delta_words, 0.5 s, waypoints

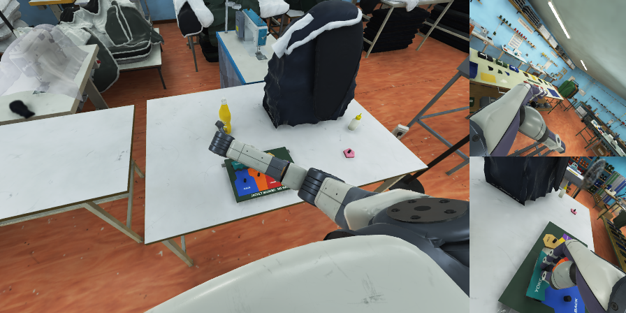R 42 657 490, -6 99 16, 95 1 30, 1, tips 15 39 124, 24 55 125, 6 55 125, -10 43 56, -22 42 51. L -659 76 -186, -98 15 -9, -7 12 99, 96, tips 15 12 123, 21 -106 124, 4 -106 125, -13 -107 122, -28 -104 102. Head -24 52. Camera 710, 0 79 61, 100 0 0

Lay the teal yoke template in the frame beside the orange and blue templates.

R down 5 ccw 1 tipright 1 close 1t502513495i498494498m500494497r500500500l501499501 L right 0 E500500
